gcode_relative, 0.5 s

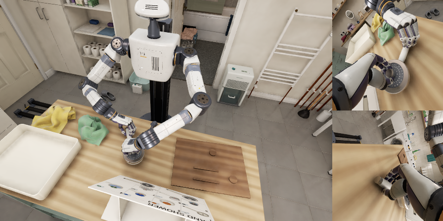R 498 -21 18, 34 25 -91, -41 91 10, 23, tips 15 27 124, 21 63 125, 4 66 126, -12 65 122, -27 61 109. L 626 65 58, 1 0 -100, 8 100 0, 19, tips 17 -28 124, 25 -65 126, 4 -58 125, -10 -43 56, -22 -42 51. Base. Camera 1016 313 845, -67 -15 -73, -25 97 4

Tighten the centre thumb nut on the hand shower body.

T1 G91 G1 X0.0 Y0.0 Z0.0 A0.0 B0.0 C0.0 S7.5
T2 G91 G1 X-0.2 Y0.8 Z0.6 A0.0 B0.1 C-14.0 S4.2
T2 M100 (thumb) -1.0 0.0 0.4
T2 M100 (index) -0.5 1.3 -0.7
T2 M100 (middle) 0.3 -1.1 0.8
